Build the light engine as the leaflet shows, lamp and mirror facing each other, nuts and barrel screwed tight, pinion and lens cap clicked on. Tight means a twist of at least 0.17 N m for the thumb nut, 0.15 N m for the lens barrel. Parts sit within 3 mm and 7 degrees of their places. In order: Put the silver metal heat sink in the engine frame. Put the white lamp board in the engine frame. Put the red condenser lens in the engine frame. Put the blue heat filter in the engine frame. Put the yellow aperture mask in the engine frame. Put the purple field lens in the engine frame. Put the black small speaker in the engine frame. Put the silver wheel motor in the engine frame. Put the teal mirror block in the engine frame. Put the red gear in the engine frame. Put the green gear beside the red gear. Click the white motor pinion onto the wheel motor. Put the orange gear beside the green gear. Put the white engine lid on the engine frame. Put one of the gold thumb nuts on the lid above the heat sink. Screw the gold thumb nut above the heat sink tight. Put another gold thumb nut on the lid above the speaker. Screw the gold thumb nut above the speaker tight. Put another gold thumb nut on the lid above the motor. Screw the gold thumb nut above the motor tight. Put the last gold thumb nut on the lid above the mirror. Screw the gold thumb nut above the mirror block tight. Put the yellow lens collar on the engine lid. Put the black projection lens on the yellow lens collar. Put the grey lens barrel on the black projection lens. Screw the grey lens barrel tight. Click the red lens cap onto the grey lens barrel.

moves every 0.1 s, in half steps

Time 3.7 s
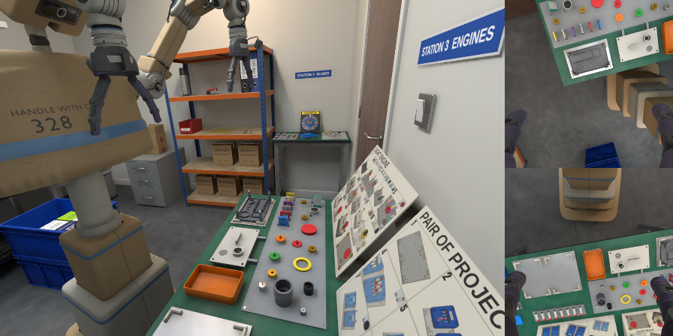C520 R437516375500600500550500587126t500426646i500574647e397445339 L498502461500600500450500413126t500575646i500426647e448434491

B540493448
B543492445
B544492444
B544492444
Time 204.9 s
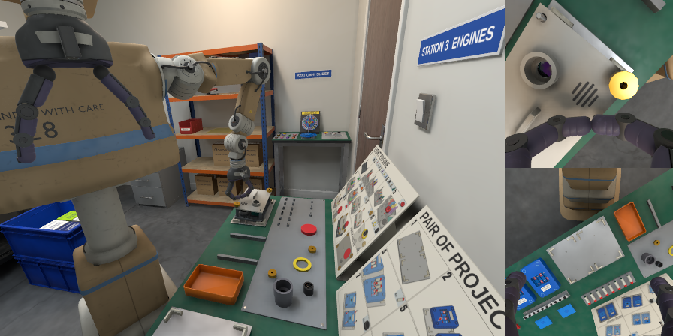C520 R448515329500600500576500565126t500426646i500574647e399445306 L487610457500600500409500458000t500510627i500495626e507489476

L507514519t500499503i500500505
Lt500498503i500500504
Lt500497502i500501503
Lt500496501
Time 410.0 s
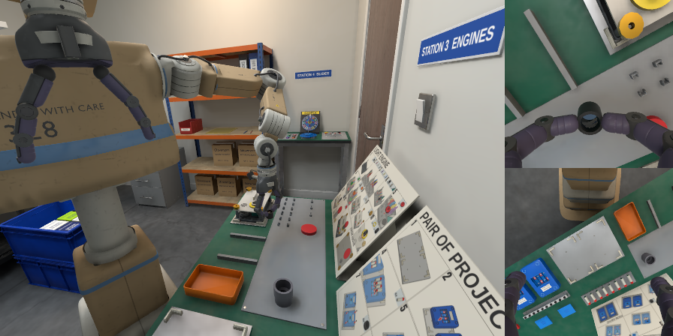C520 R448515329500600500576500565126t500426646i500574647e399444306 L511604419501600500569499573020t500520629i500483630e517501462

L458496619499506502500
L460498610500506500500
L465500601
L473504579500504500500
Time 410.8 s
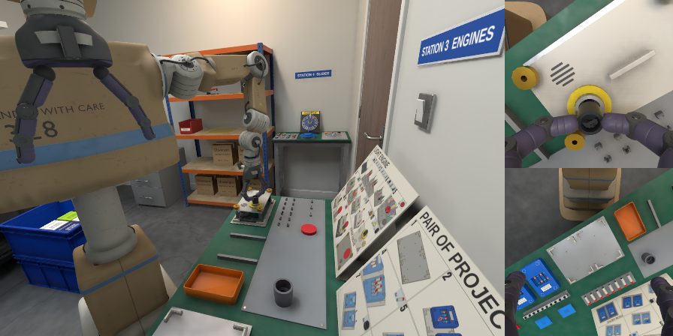C520 R448516329500600500576500565126t500426646i500574647e399444306 L500607450500600500573500569020t500520629i500483630e505487477

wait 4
L498498499
hold
L497498497
hold
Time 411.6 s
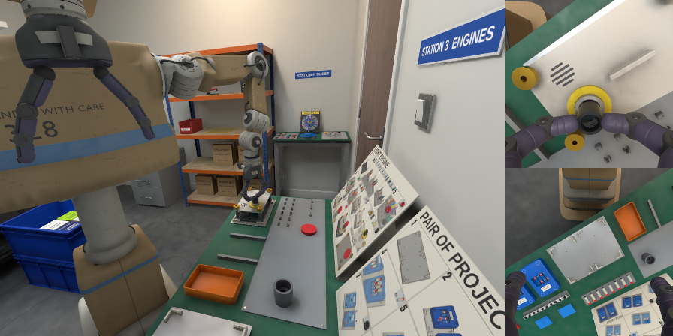C520 R448515329500600500576500565126t500426646i500574647e399444306 L500607450500600500572500569020t500520629i500483630e505487477

hold
hold
L499500502
L499502502
L497504500
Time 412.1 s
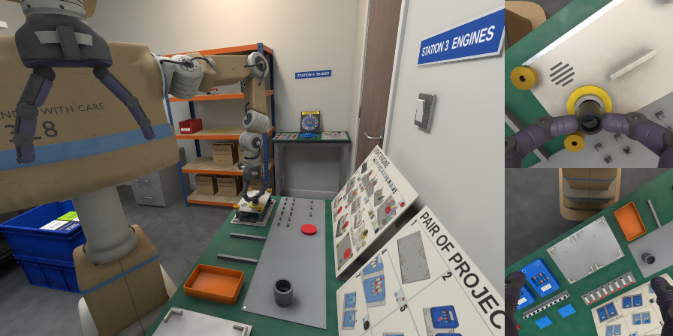C520 R448515329500600500576500565126t500426646i500574647e399444306 L501607450501600500572500569020t500520629i500483630e505487477

L497506500
L497506500
L497506500
L497506500
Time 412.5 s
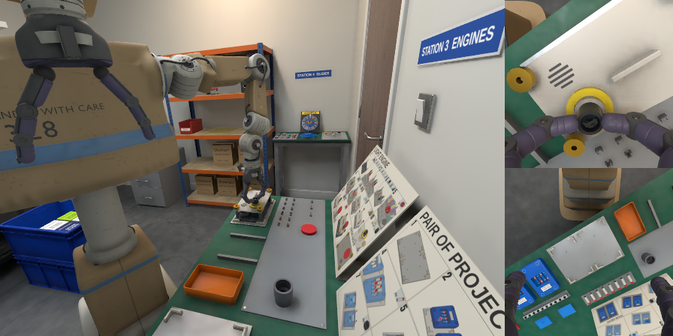C520 R448515329500600500576500565126t500426646i500574647e399444306 L501609450500600500572500569020t500520629i500483630e506489476

L497506500
L497506500
L497506500
hold
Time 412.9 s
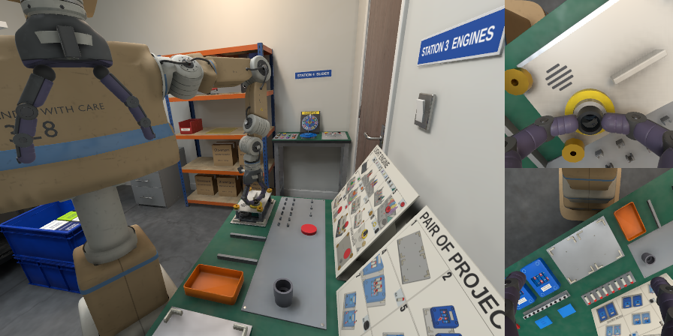C520 R448515329500600500576500565126t500426646i500574647e399444306 L501611450500600500572500569020t500520629i500483630e507490475

L497500500
hold
hold
L497498500
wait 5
Lt500497499i500505498
Lt500499500i500501500
Lt500502500i500498500
Lt500504500i500496500
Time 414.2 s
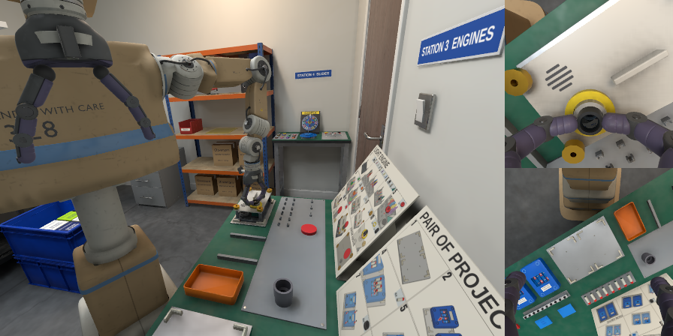C520 R448515329500600500576500565126t500426646i500574647e399444306 L500611450501600500572500569022t500520629i500482630e507490475

Lt500508501i500491500
Lt500516505i500480505
Lt500518507i500480506
Lt500509503i500490504
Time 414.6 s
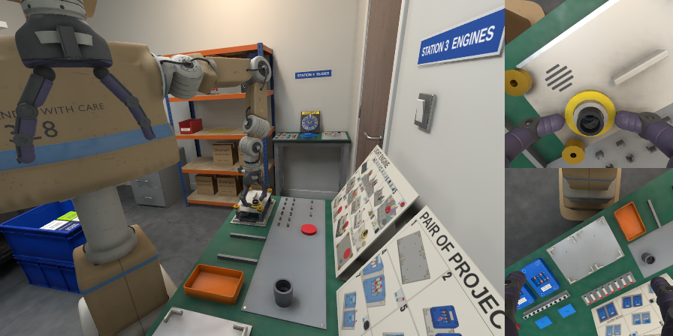C520 R448516329500600500576500565126t500426646i500574647e399444306 L500611450500600500572500569053t500536634i500466634e507490475

Lt500501501i500499501
Lt500497500
Lt500498500
L499496502
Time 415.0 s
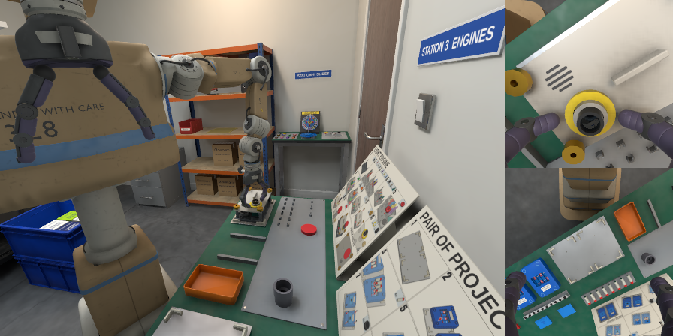C520 R448515329500600500576500565126t500426646i500574647e399444306 L500611450500600500572500569055t500536635i500464635e507490475

L500490497
L499476489500496500500
L502466470500490500500
L506470443500480500500
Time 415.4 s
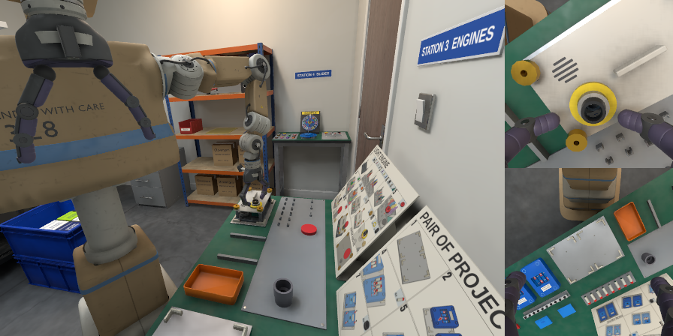C520 R448515329500600500576500565126t500426646i500574647e399444306 L501608447500600500570500571055t500536635i500464635e506489476

L510480414500470500500
L514490394500464500500
L516494388500462500500
L515496382500460500500
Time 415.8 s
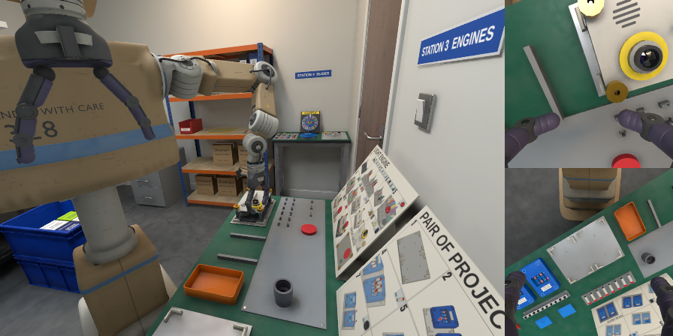C520 R448516329500600500576500565126t500426646i500574647e399444306 L504605427500600500551500586055t500536635i500464635e514498467

L514498384500460500500
L515498382500458500500
L514496384502460501500
L513496385502460501500e529534388
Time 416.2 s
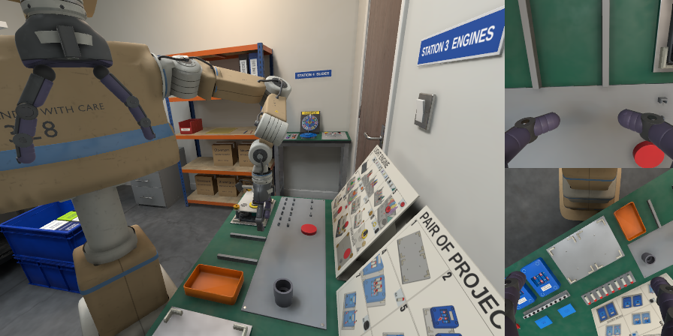C520 R448515329500600500576500565126t500426646i500574647e399444306 L508605403500600500525500597055t500536635i500464635e523510448

L514498384501460498500
L514498384501460498500
L511496384500460500500e507502386
L513496385498460499500e501486383
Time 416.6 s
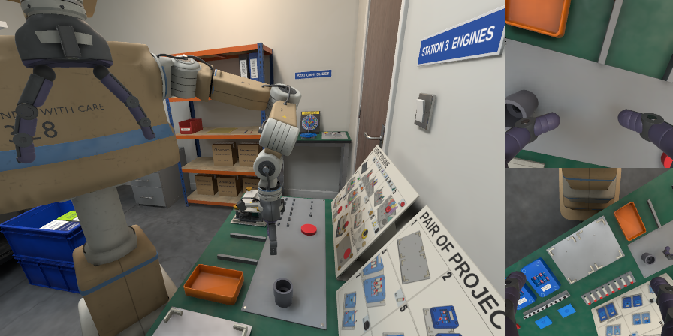C520 R448515329500600500576500565126t500426646i500574647e399444306 L512605378499600501495499600055t500536635i500464635e526514423

L516498391500462497500e491494393
L514508397498464499500e482506404
L509520418498470499500e476518423
L506532450498482499500
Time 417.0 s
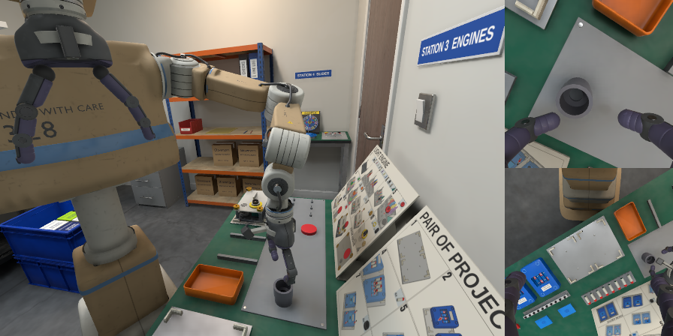C520 R448516329500600500576500565126t500426646i500574647e399444306 L515608357500600501470499595055t500536635i500464635e523514403

L501532480498492499500
L500518494
L497504500
hold
